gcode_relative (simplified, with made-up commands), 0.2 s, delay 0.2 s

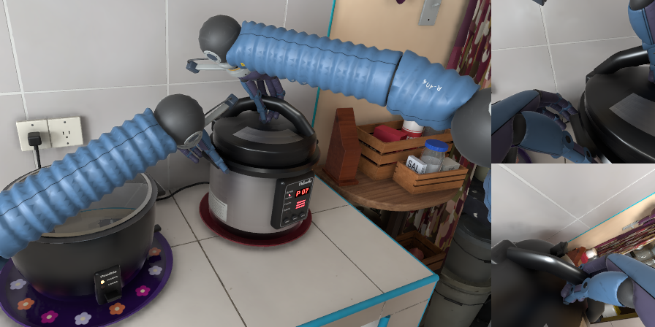R 865 -21 1229, -5 -26 -96, 68 -71 16, 0, tips 12 51 142, 22 54 139, 4 56 140, -10 68 137. L 814 95 1152, 26 -56 -79, -91 -42 1, 80, tips 13 0 145, 23 -95 142, 7 -96 143, -11 -85 138. Camera 40 225 1565, 85 -23 -47, -21 -97 8

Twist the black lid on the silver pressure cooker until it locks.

T1 G91 G1 X1.6 Y1.1 Z0.3 A0.1 B-0.4 C-6.1 S0.0
T1 M100 (ring) 0.4 -1.1 -1.1
T2 G91 G1 X0.0 Y0.1 Z0.0 A0.0 B0.0 C0.0 S64.7
